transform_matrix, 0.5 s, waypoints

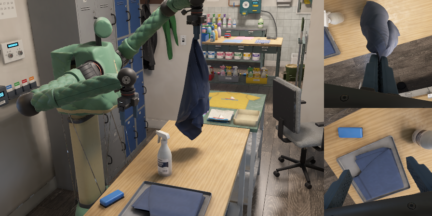R 569 -663 1252, -3 3 -100, 19 98 2, 89. L 772 -161 1567, 1 0 -100, 52 85 0, 4. Base. Camera 1236 -2027 1861, -32 88 -35, 94 33 -3
right matrix: -0.982 0.189 -0.026 0.569 0.188 0.982 0.030 -0.663 0.031 0.025 -0.999 1.252; gripper: 0.089
left matrix: -0.855 0.519 0.005 0.772 0.519 0.855 0.000 -0.161 -0.004 0.002 -1.000 1.567; gripper: 0.004
base: 0.000 0.000 0.000

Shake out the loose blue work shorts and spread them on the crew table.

right matrix: -0.898 0.422 -0.126 0.576 0.405 0.904 0.141 -0.586 0.173 0.075 -0.982 1.253; gripper: 0.083
left matrix: -0.674 0.739 0.003 0.773 0.739 0.674 -0.003 -0.120 -0.005 0.000 -1.000 1.569; gripper: 0.000
base: 0.000 0.000 -0.001
